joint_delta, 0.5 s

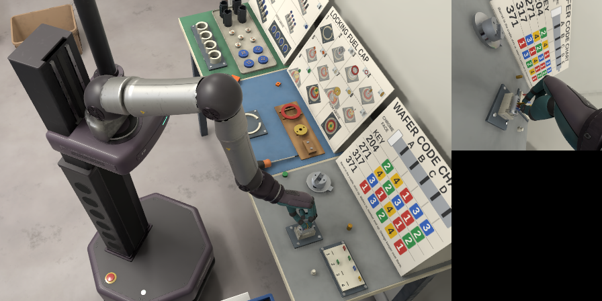R joints 1 66 7 105 1 -50 -50, 620 39 65, 49 -36 -79, 77 61 20, 0, tips 15 39 124, 16 54 126, 6 44 67, -10 41 60, -22 41 54. Torso joints 805. Base. Camera 674 -592 1275, -25 53 -81, 92 40 -3

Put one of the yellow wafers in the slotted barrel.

R500499500499500502500509t501489500i499507500m500501504r500499505l501498505 B500500500
